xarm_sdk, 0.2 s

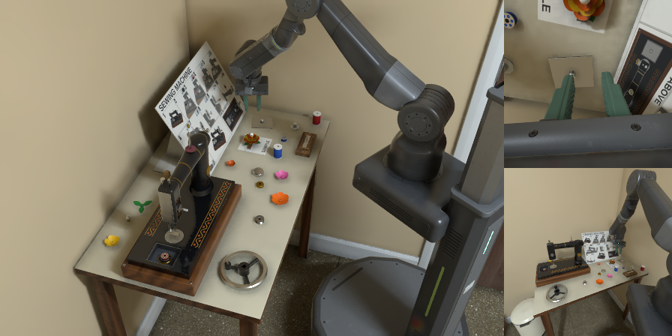R 660 97 103, 7 -10 -99, 65 76 -3, 30. Base. Camera -559 1096 1231, 58 -47 -67, -63 -77 0
arm.set_servo_cartesian([660.2, 97.5, 102.6, -178.3, 6.6, 139.8])
arm.set_gripper_position(234)
base.move(0.0, 0.0, 0.0)

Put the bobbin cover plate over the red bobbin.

arm.set_servo_cartesian([668.5, 58.8, 84.3, -179.8, 7.5, 138.6])
